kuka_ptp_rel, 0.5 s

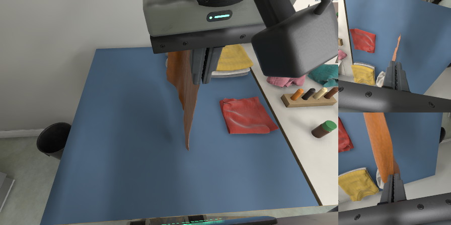R joints 108 26 -87 81 102 -89 57, 517 -73 385, 17 17 -97, -1 99 17, 2. L joints 108 4 -73 111 100 -99 109, 285 -67 387, 21 -10 -97, 3 99 -10, 2. Torso joints 443. Base. Head -5 55. Camera 112 -6 545, 57 -5 -82, -9 -100 0

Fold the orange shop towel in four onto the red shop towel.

R: PTP_REL {A1 0.22, A2 0.64, A3 -0.69, A4 -0.74, A5 0.35, A6 -1.75, A7 6.00}
R: GRIP(0.0)
L: PTP_REL {A1 0.21, A2 -2.52, A3 -0.62, A4 -1.97, A5 -0.65, A6 0.46, A7 0.43}
L: GRIP(5.4)
